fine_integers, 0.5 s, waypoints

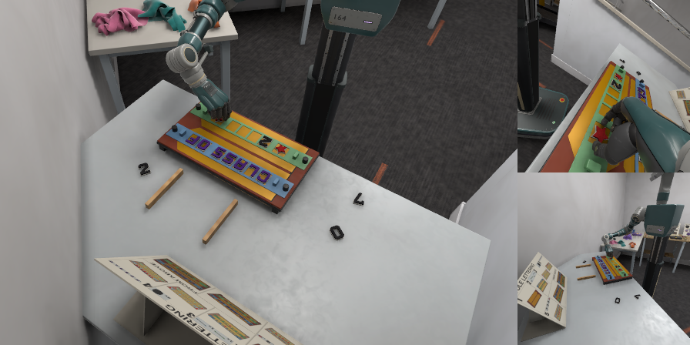R 223 -339 20, -9 3 -100, 35 93 0, 19, tips 15 23 124, 15 71 125, 6 43 74, -10 40 65, -22 39 58. Base. Camera 1084 -85 886, -60 -7 -79, -20 98 6
22296,-33871,1989,-5493,-29970,-265,1863,1509,2319,12415,1517,7058,12530,622,4306,7358,-962,3993,6488,-2166,3931,5818,0,0,0

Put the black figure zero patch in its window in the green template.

23087,-32696,4897,-5495,-29970,-266,3202,1509,1425,12415,1516,7940,12529,612,4322,7388,-963,3997,6559,-2149,3940,5827,-11,-42,4
